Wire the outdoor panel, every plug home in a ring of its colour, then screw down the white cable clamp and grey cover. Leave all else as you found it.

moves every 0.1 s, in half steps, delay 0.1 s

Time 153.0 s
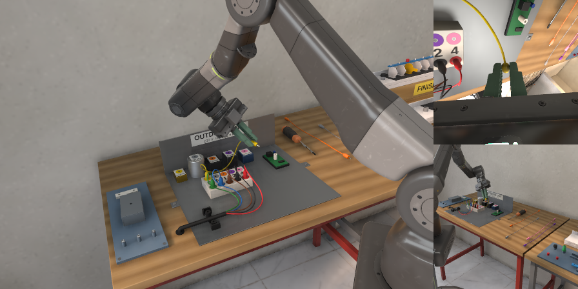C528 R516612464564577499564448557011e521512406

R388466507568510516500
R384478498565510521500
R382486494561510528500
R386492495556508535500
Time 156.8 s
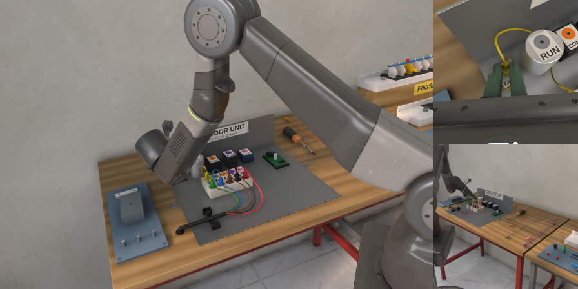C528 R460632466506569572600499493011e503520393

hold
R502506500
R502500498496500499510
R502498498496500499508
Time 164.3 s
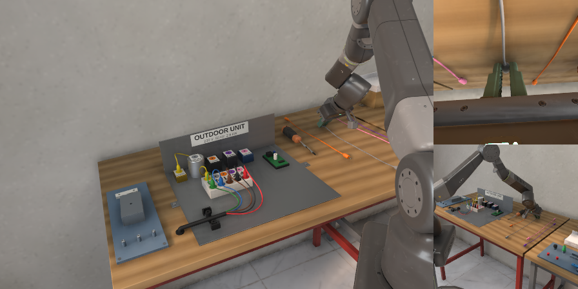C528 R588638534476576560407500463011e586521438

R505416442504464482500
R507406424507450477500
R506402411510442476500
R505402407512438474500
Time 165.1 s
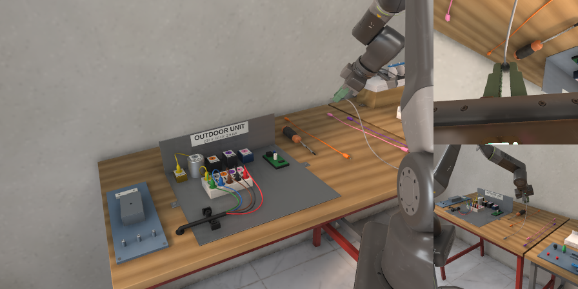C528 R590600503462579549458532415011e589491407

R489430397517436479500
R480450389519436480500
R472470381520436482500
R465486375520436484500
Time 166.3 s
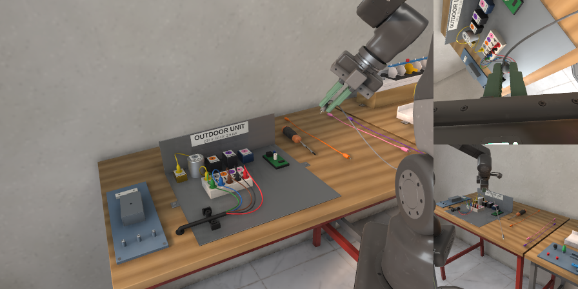C528 R561583442442579520573562469011e580474361

R375506447531438499500
R375508445531438501500
R378510452533438501500
R383516463532438503500
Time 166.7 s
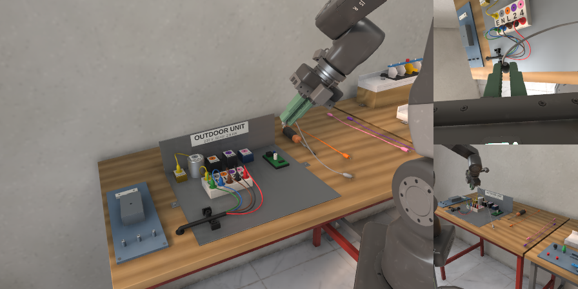C528 R531585429436577508576560525011e577474358

R397528491534440506500
R413542521533440508500
R425556551533440509500
R435564569535442510500
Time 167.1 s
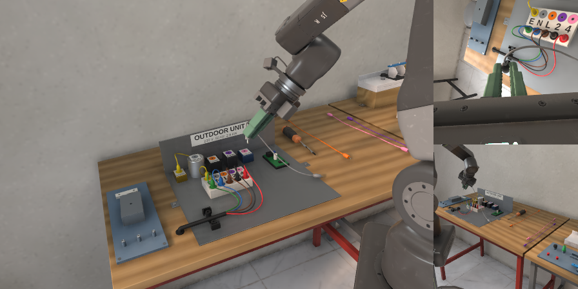C528 R510591427433574497552550569011e569476370

R441568577536444512500
R444568575536444514500
R447568570535444516500
R453566561537444517500
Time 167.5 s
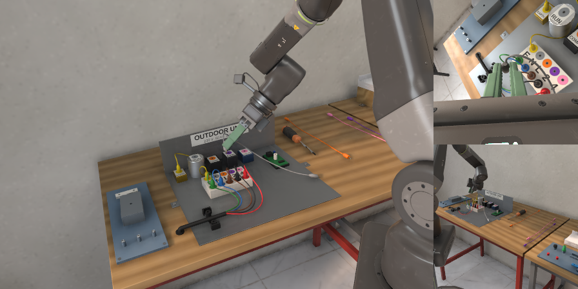C528 R496605442430570486513532594011e555488397

R466566543535448518500
R478564526531456517500
R491554510522468513500
R500542500515480507500
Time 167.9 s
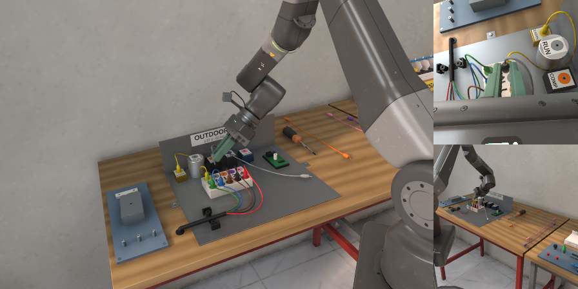C528 R488620452429566475473507596011e547503415

R503528497
R501516496504498501500
R500506498
R500500498500500500500
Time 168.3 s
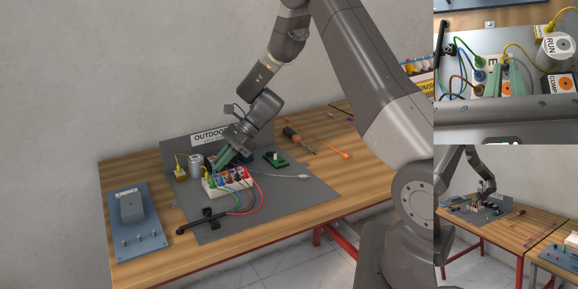C528 R488627453429565473464500593011e545508420

hold
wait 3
R503498497
hold
R502498498
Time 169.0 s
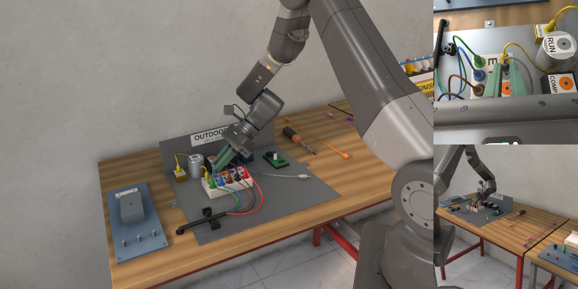C528 R488627453429565473464500593011e545508420

hold
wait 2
R500502498
R498506498
R498508498
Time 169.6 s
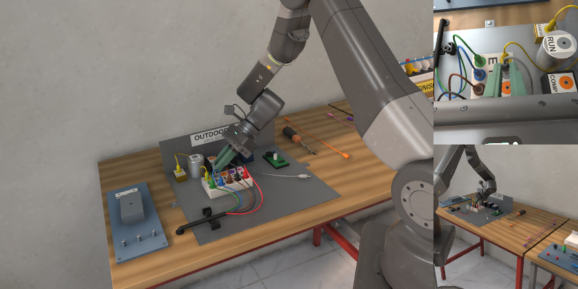C528 R489627453429565473464500593011e545509420

R500510498
R500510498
R500510498
R498512498
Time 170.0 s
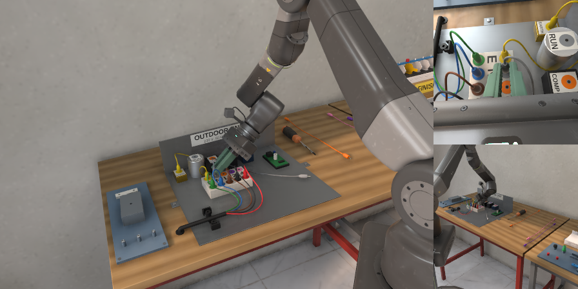C528 R488629453429565473464500593011e544510421

R498516498
R498518498
R498522498
R498524498
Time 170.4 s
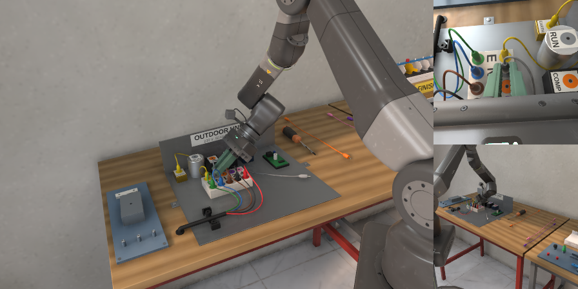C528 R488630453428564473464499593011e544511423

hold
hold
R500508498
R500500498501500496510
R502500498501500496508
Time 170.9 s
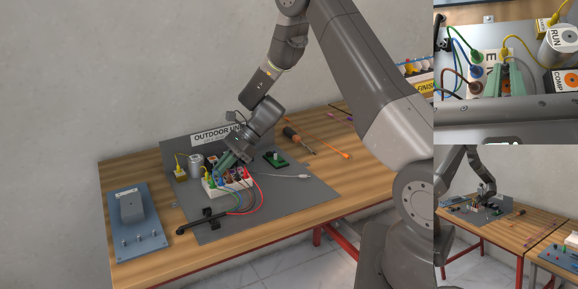C528 R488631453428564473464499593011e544512423

hold
R500498498
R502496498
R506492499
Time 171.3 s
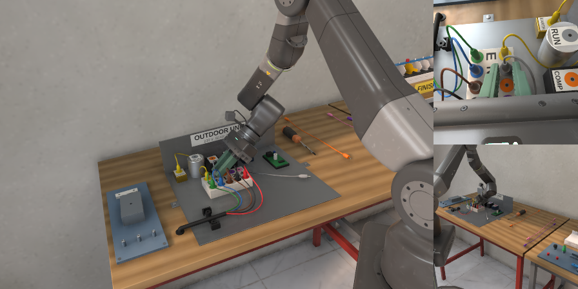C528 R489631453429565473464500593019e544512423

R514484501500500498500
R525468506496500491500
R535450510490498481500
R546440506481496465500
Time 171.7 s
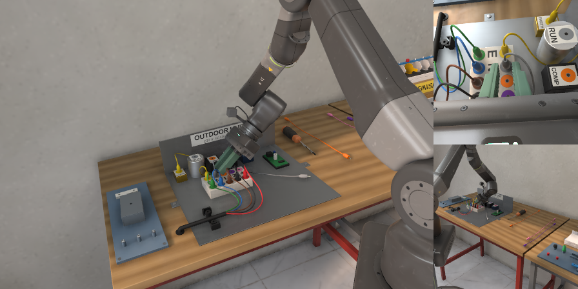C528 R491628454431567472464502593019e546509421

R561438502475496449500
R583450496472500434500
R605462491476502427500
R620474488483502422500
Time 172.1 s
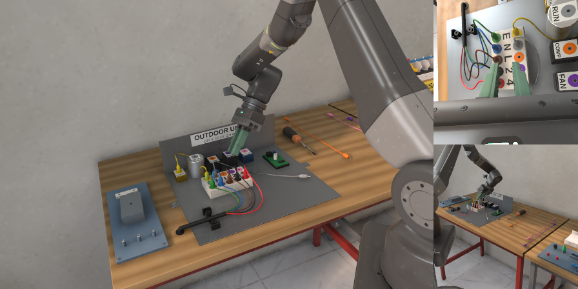C528 R505616455457580459468530590019e547502415

R624484487491504420506
R626498488502506418500
R623510489512504419526
R613526489522504421500
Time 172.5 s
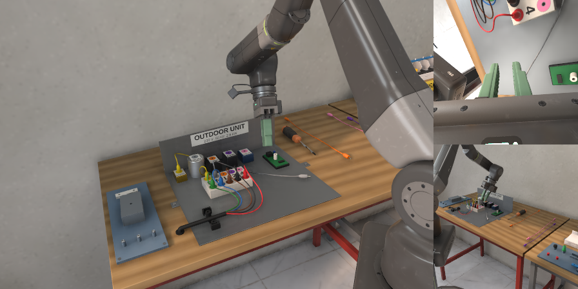C528 R530613453505588454495547588025e546500412

R598538492529504425500
R569550495538502431500
R538554496540498439500
R515546495534496457500
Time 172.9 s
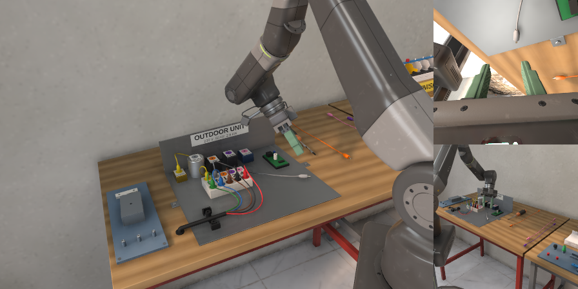C528 R551620452551581470519524595045e540504412

R505532497525498473500
R503516497513498487500
hold
hold
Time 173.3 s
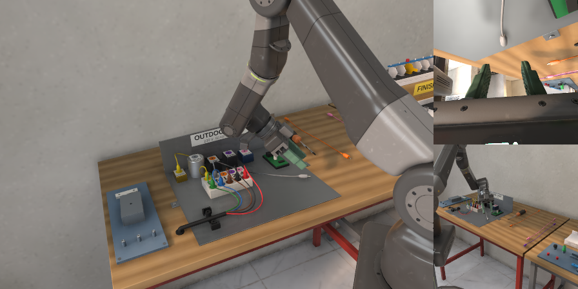C528 R552627452568571485521501598045e531510413

hold
R500510498500500500474
R500522498
R500530498
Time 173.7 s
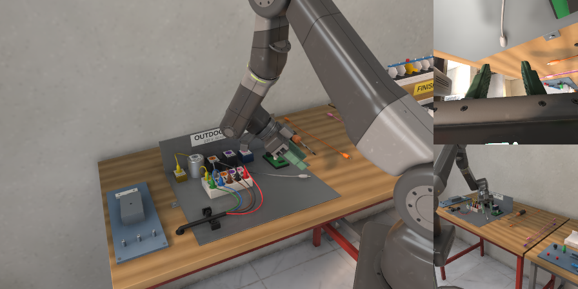C528 R553628452569571486520500598045e530510413

R501526496502500500500
R503518497
R501510496
R500508498
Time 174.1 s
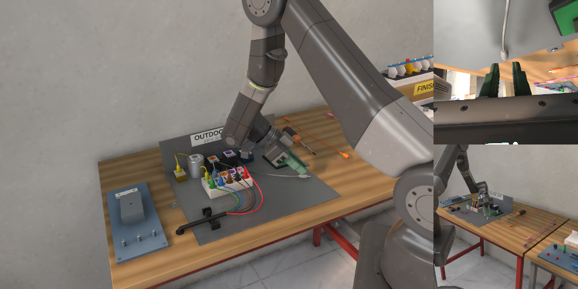C528 R553634451569571486520500598019e528514415

R500510498
R500512498
R500514498
R500514498
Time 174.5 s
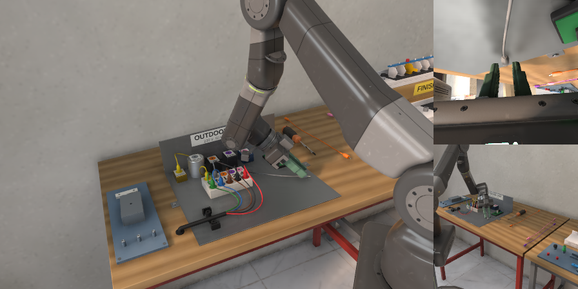C528 R553636451569571486520500598019e528516416

R500510498
hold
hold
R500500498500500500481
hold
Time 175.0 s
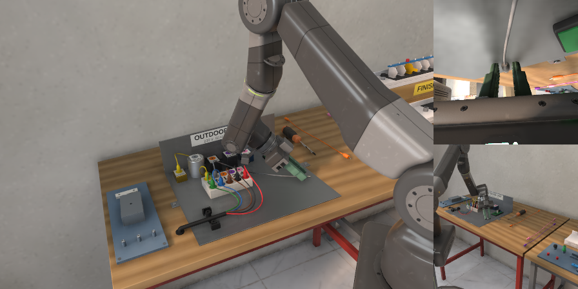C528 R553639451569571486520500598019e527517417

hold
hold
hold
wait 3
R502488498
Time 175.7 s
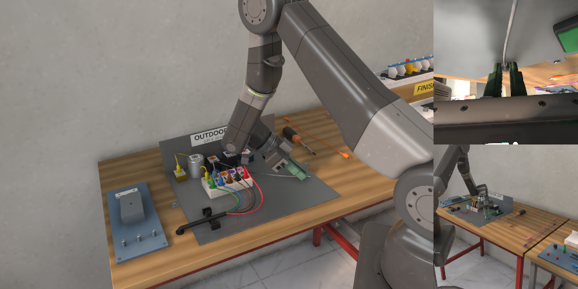C528 R553639451569571486520500598011e527517417

R498474500500500502500
R487450501498502508500
R472428506496502516500
R454412514492504527500
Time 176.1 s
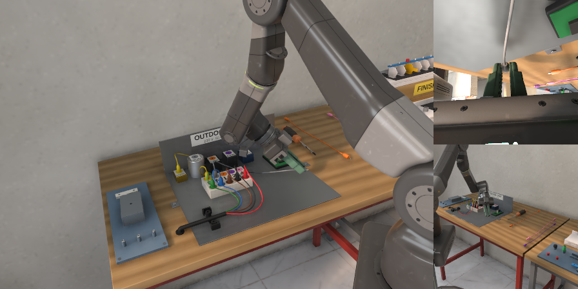C528 R551633452568572485520501598011e529513415

R436402520490506535500
R425400524491508541500
R417402522492506543500
R410414516496506546500
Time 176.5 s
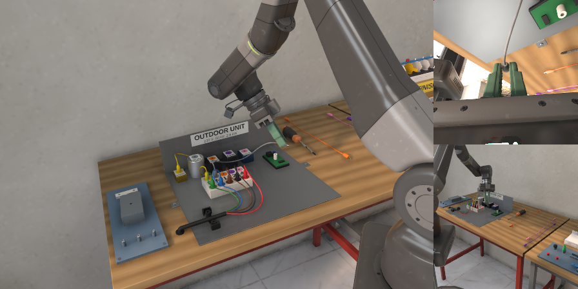C528 R536611457544587477523514596011e537501406

R401428510498506547500
R391444502500504545500
R382456496502504544500
R379464493506506545500
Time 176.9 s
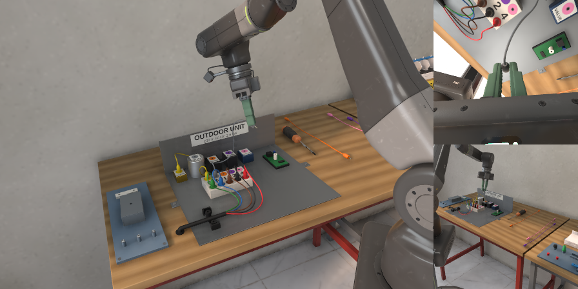C528 R514597459513596476519522596011e541495401

R379464491508506545500
R379464489511506543500
R381468491513508542500
R390482498515510540500
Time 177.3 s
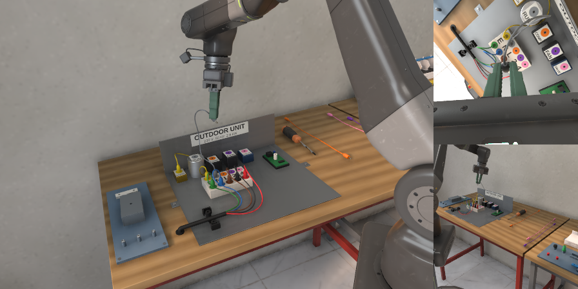C528 R488589458481597482516521596011e541492396

R402500506516510538500
R430534521518510537500
R459566536519512535500
R491586547521514534500
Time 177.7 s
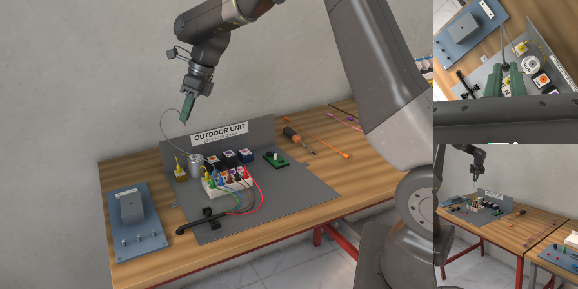C528 R469592461454589496518514597011e539492394

R516590549522514532500
R528586539520514527500
R529576525519514523500
R520560511515512516500
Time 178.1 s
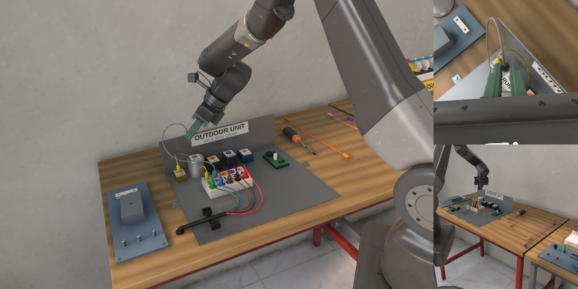C528 R471609470436576513525504597011e539497402

R510548500508508508500
R503532497
R503518497
R502506498
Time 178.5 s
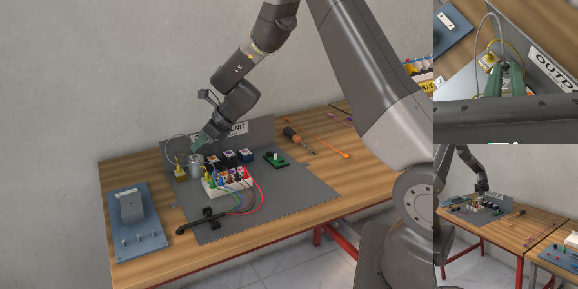C528 R473619471433571520530501595011e539501408

hold
hold
R501498496
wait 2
R500500498
R498504498
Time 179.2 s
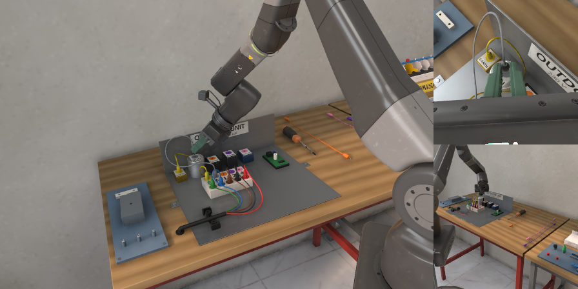C528 R473619471433571520530501595011e538502408

R499508496
R501510496
R502510498
R500510498
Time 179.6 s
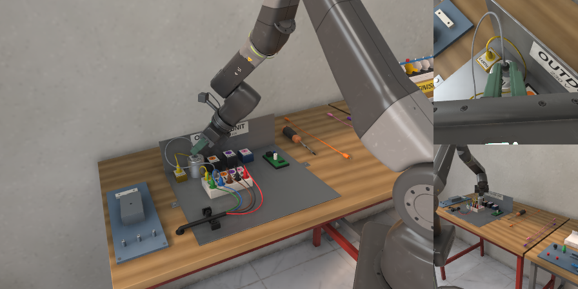C528 R473621471433571520530501595011e538503409

R501510496
R500512498
R498514498
R498516498
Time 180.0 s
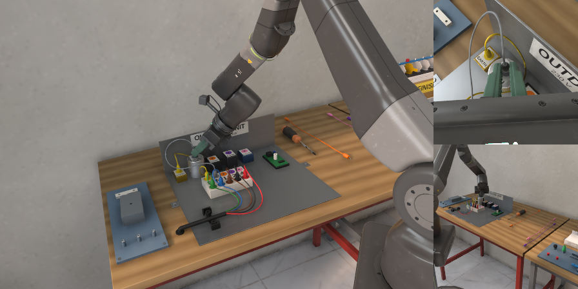C528 R473623471433571521530501595011e537504411

R498516498500500500500
R498514498
hold
hold
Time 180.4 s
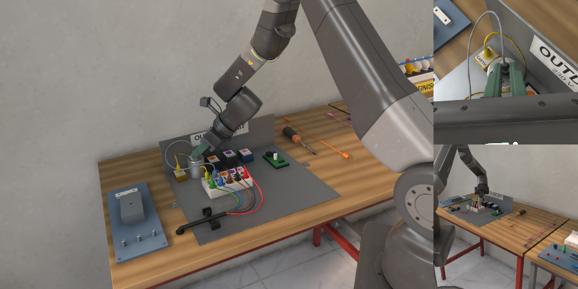C528 R473624471432570521530501595011e537505412

R500506498
R501500496498500498510
R501498496498500498508
hold
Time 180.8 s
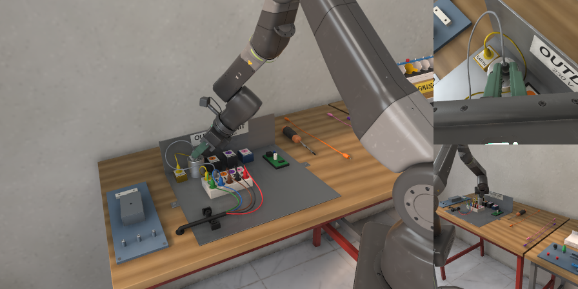C528 R473624471432570520530501595011e538504411

hold
hold
R507492495
R513484495
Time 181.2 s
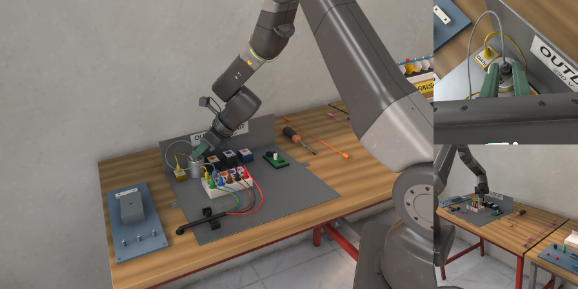C528 R473624471433571520530501595019e537504411

R522466493498506502500
R531452491491514504500
R543442493480530506500
R553440500470544507500
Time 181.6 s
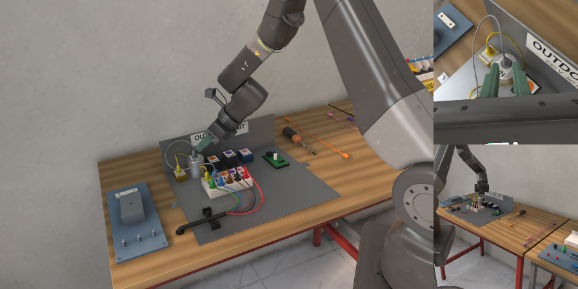C528 R479616470433571522537506593019e541499407

R574452509462554512500
R594468517460560513500
R611480525460564515500
R617486527459564517500
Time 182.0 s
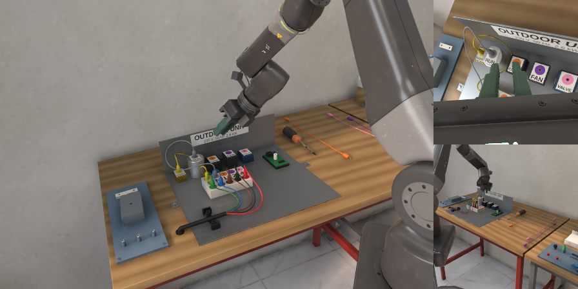C528 R493608472436572528565530570019e551491401

R621490527461564520500
R619492529463564520500
R619490527463564520500
R619490529462564522500
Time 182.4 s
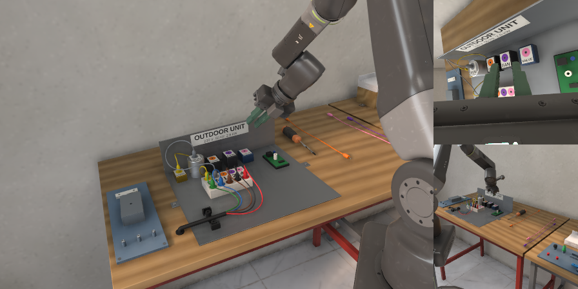C528 R518606478441573536581555521019e563488400

R614492532464564523500
R604496540466564523500
R583504558468564525500
R560512577469566528500
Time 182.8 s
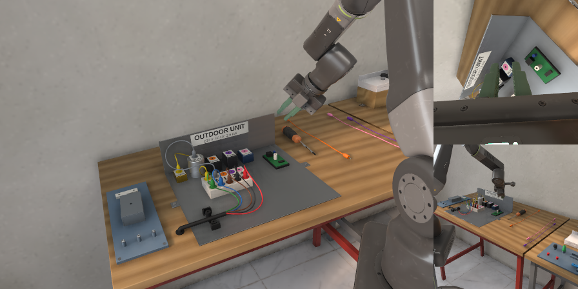C528 R545604487448574543564567462019e573487401

R537522597471566528500
R522526610471564530500
R517528617472566533500
R516528619474566533500
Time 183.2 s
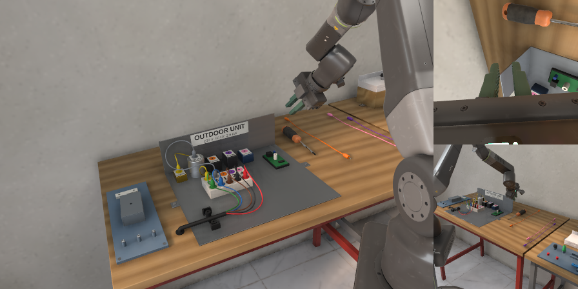C528 R553609509454574550521563426019e575495413

R517526617476566534500
R517526617476566534500
R515526616477566536500
R515528614481564539500
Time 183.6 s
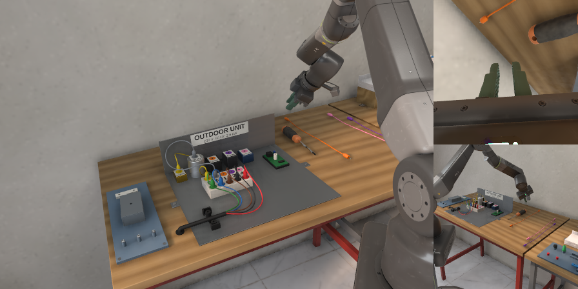C528 R557615534462574556468546417019e573509428

R513532604483564539500
R511536587483564539500
R505544559485562538500
R503546531488558536500
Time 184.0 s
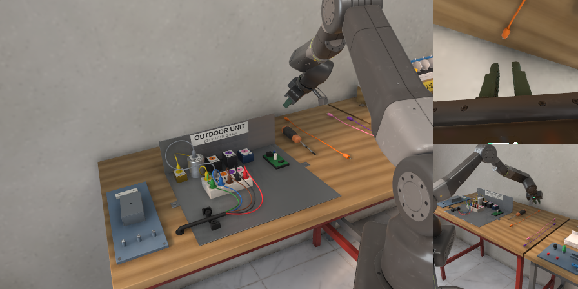C528 R560622553468572561427523435019e572525441

R499538512492544527500
R498526502494528517500
R498514498498514510500
hold
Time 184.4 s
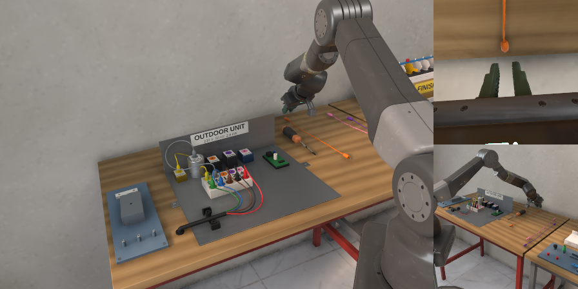C528 R560631558475571565407501463019e569533444

R501498496500500500500
hold
hold
R500512498496500499500
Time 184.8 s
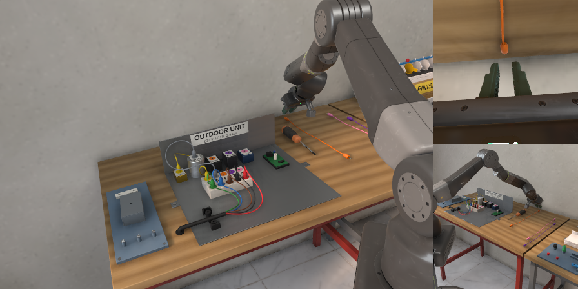C528 R560631558475571565407500464019e569533445

R500528498492500498500
R500532498494502499500
R500526498
R500518498500500500500
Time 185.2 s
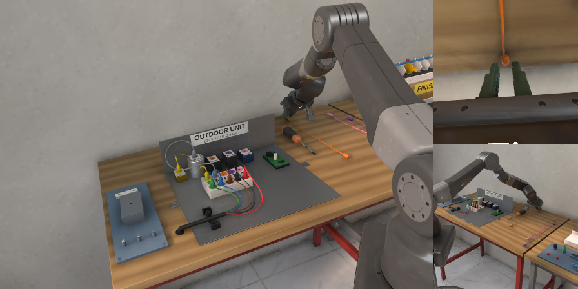C528 R560637558476574563407500464019e569536446

R500510498
hold
hold
R500498498500500500481
hold
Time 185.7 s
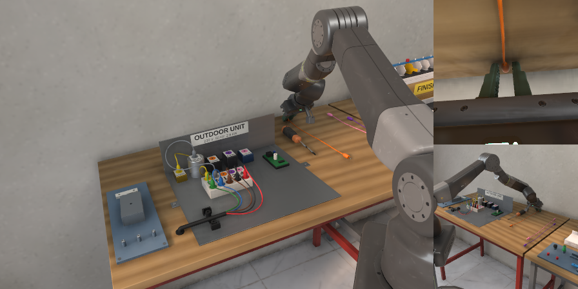C528 R560639558476574563407500464019e568538447

hold
hold
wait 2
R500486498
R501472494500498498500
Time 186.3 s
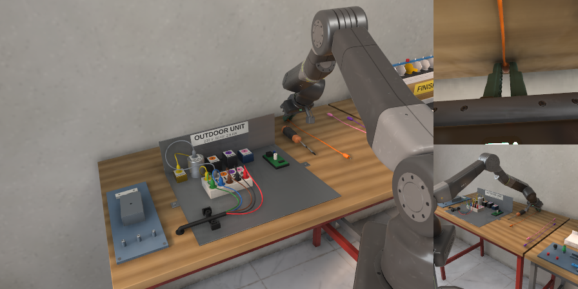C528 R560639558476574562407500464011e568538447

R505454479501490494500
R511440459503480488500
R520428431502468480500
R525426407504456474500
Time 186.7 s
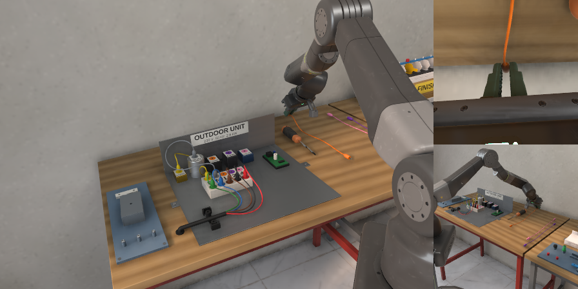C528 R561633555475574562409503459011e570530443

R526424393504448472500
R527426389505442470500
R528426387507440471500
R527426389509440471500
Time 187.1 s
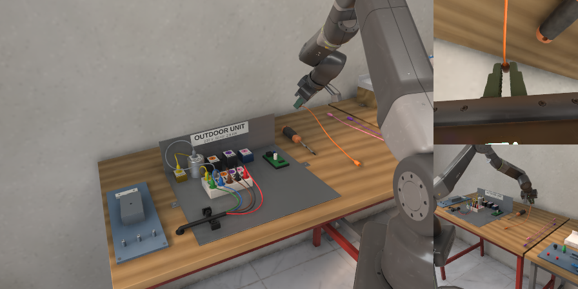C528 R567615533469578554433523429011e575509429

R527426389508440473500
R525426389510440476500
R523426388511438478500
R521426388511438478500
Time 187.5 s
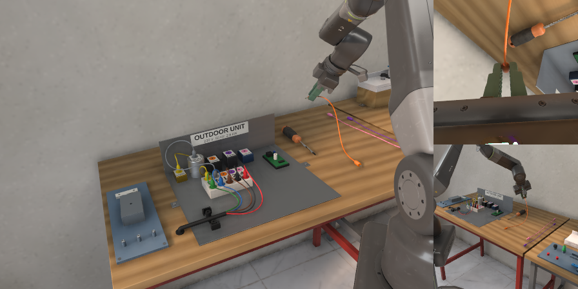C528 R572600510463581545475539411011e580493411

R519432388513438478500
R514440386515438481500
R507456381514438483500
R497472376516436485500
